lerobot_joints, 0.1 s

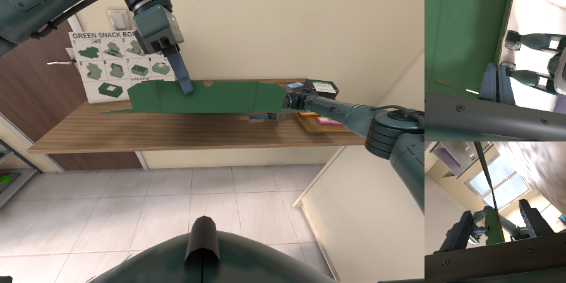R joints 84 33 -105 40 10 90 9, 586 -165 987, -11 99 -2, -41 -7 -91, 70. L joints 109 25 -76 85 -57 98 -20, 425 34 1132, -14 -34 -93, -99 1 15, 1. Torso joints 327. Base. Camera 112 -4 1260, 73 -3 -68, -5 -100 0
{"right_j1.pos": 84.1, "right_j2.pos": 32.9, "right_j3.pos": -105.3, "right_j4.pos": 39.6, "right_j5.pos": 9.9, "right_j6.pos": 90.2, "right_j7.pos": 9.0, "right_grip.pos": 63, "left_j1.pos": 109.4, "left_j2.pos": 25.4, "left_j3.pos": -76.1, "left_j4.pos": 84.5, "left_j5.pos": -57.3, "left_j6.pos": 98.0, "left_j7.pos": -19.7, "left_grip.pos": 1, "t1.pos": 326.8, "forward.pos": 0.0, "left.pos": 0.0, "turn_left.pos": 0.0}

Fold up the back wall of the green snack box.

{"right_j1.pos": 81.0, "right_j2.pos": 27.2, "right_j3.pos": -102.3, "right_j4.pos": 36.2, "right_j5.pos": 11.8, "right_j6.pos": 92.3, "right_j7.pos": 7.7, "right_grip.pos": 28, "left_j1.pos": 109.5, "left_j2.pos": 25.4, "left_j3.pos": -76.0, "left_j4.pos": 84.6, "left_j5.pos": -57.3, "left_j6.pos": 98.0, "left_j7.pos": -19.6, "left_grip.pos": 0, "t1.pos": 326.8, "forward.pos": 0.0, "left.pos": -0.1, "turn_left.pos": 0.0}
